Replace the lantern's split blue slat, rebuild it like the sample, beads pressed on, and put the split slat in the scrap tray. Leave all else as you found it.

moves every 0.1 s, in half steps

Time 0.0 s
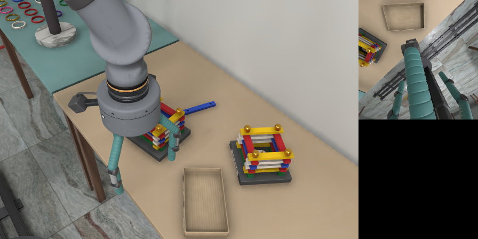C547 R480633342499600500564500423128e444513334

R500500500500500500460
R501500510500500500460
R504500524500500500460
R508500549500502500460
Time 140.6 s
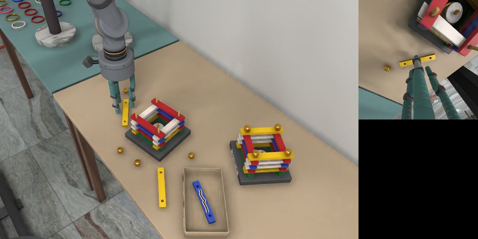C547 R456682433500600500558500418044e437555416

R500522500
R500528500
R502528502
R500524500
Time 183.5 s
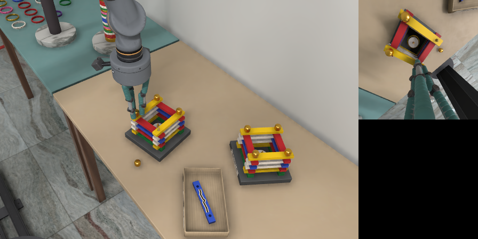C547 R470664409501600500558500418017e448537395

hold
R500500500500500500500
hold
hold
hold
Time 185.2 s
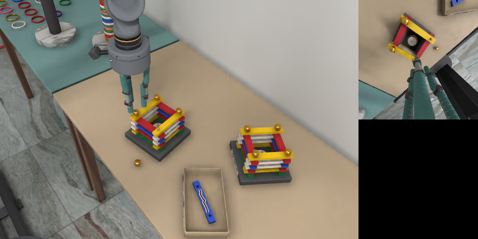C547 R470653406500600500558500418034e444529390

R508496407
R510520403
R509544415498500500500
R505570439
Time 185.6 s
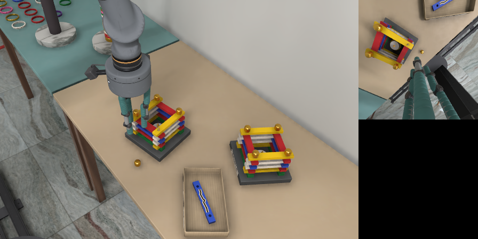C547 R472657387500600500558500418034e451528378

R503588464
R503594484
R501584494
R498564498
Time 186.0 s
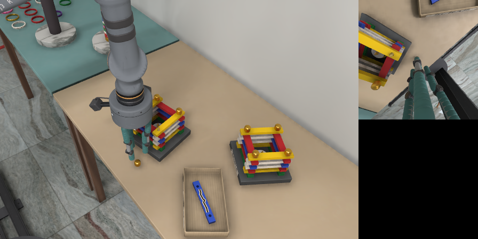C547 R473676381500600500558500418034e461544377

R500540500
R500520502
hold
R500500500
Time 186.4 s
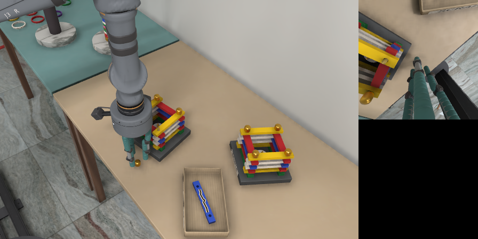C547 R472682382500600500558500418034e463550378

R500500500
hold
hold
R500510500
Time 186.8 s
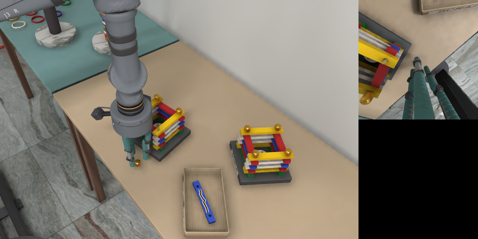C547 R473682382500600500558500418034e463550378

R500520500
R500528502
R500530502
R500524500
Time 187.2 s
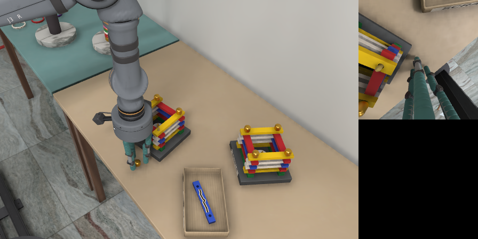C547 R472687382500600500558500418034e464555379

R502514500
hold
hold
hold
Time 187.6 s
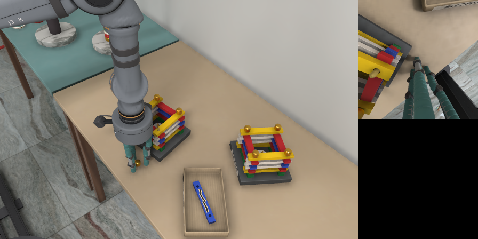C547 R473689382500600500558500418034e464557379

R500500500500500500475
hold
hold
hold
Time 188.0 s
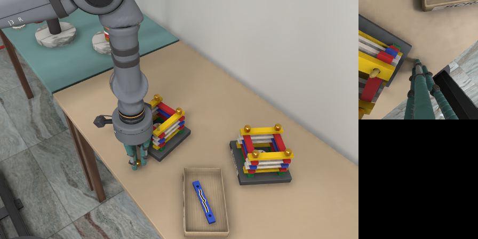C547 R473689382500600500558500418018e464557379

hold
hold
hold
hold
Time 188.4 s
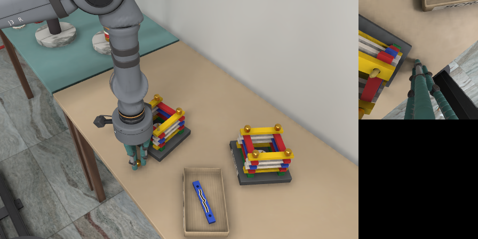C547 R473689382500600500558500418017e464557379

hold
hold
R500484500
R500464500
R502436502
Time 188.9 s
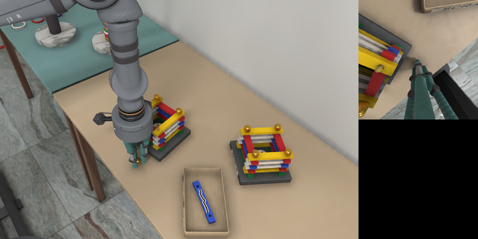C547 R473687382500600500558500418017e463553379

R508412505
R517402517
R528404528
R548422542
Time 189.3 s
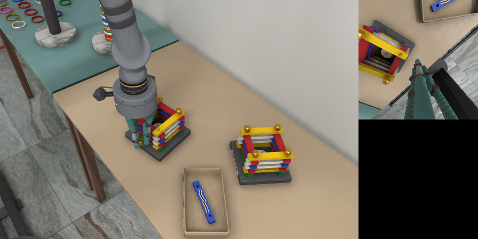C547 R477665385501600500558500418017e456536378

R560444551
R552476544
R535502529
R517512515
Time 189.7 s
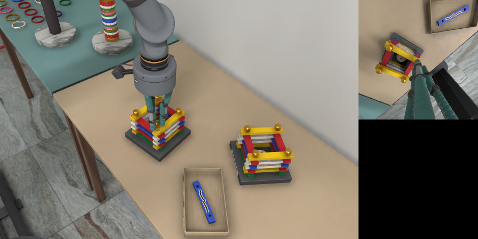C547 R487658394500600499558500418017e456536381

R506508505
hold
hold
hold
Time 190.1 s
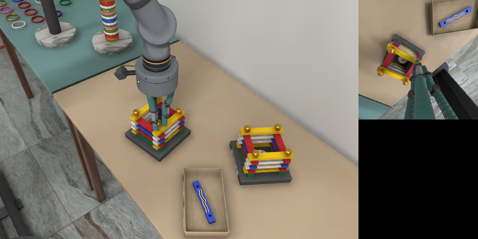C547 R488659395500600500558500418017e456537381

R500504500
R500508500
R500510502
R500510502
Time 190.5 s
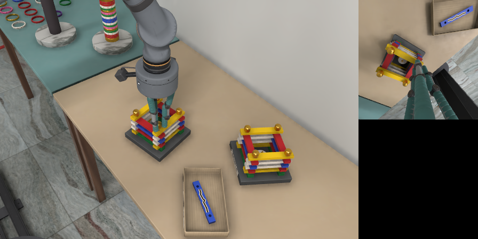C547 R488661395500600500558500418017e457538381

R500510500
R500510500
R500508500
R500508500
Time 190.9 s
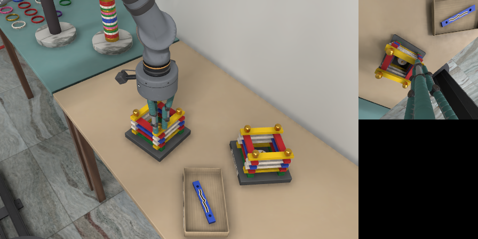C547 R488663395500600500558500418017e457540382

R500508500
hold
hold
hold
R500504500
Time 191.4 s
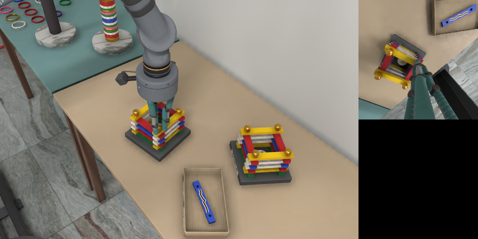C547 R488664395500600500558500418017e458541382

R500508500
R500514500
R500520500
R500524500
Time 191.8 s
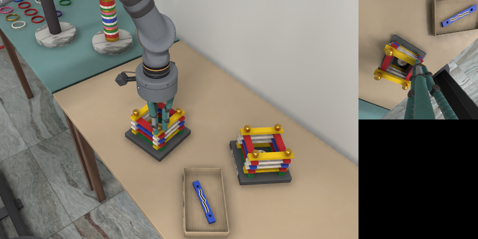C547 R488664395501600500558500418017e458541382

R500526500
hold
hold
R500520500
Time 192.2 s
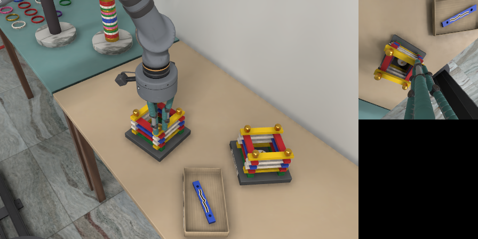C547 R488664395501600500558500418017e458541382

R500512500
R500504500
R500498500
hold
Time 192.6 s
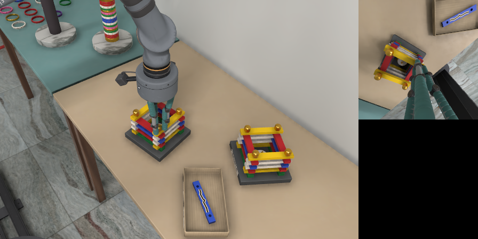C547 R488664395500600500558500418017e458541382

hold
R500496500500500500516
hold
hold
hold
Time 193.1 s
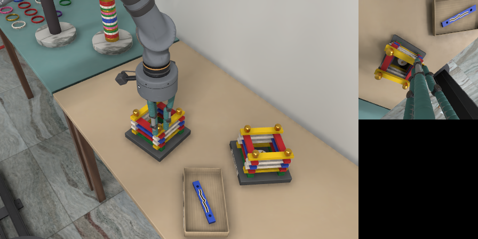C547 R488664395501600500558500418025e457540382

hold
hold
hold
R498490498
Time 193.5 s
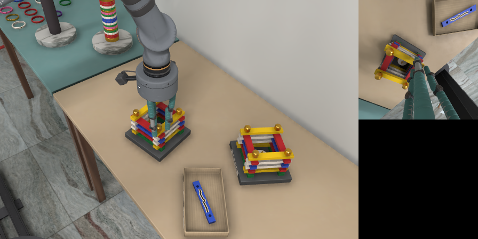C547 R488664395500600500558500418034e458541382

R498474498
R498452498
R494432497500500502537
R479422490
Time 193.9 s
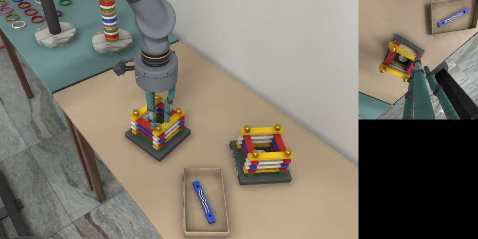C547 R487654394500600500558500418034e454533380

R462424481
R452436474
R450450474
R460466479
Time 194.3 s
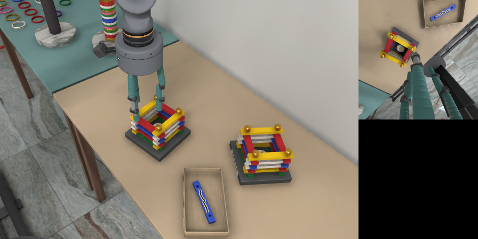C547 R478639390501600501558500418065e443519375

R475480486
R487492493
R496498498
hold
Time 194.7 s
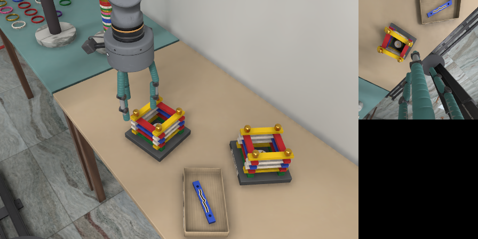C547 R474636388500600500558500418071e440516374

hold
hold
hold
hold
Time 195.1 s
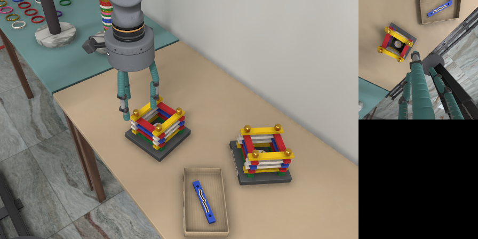C547 R474636388500600500558500418071e440517374

hold
hold
hold
hold
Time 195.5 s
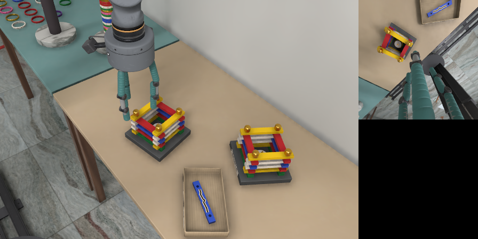C547 R474636388500600500558500418071e440517374

done
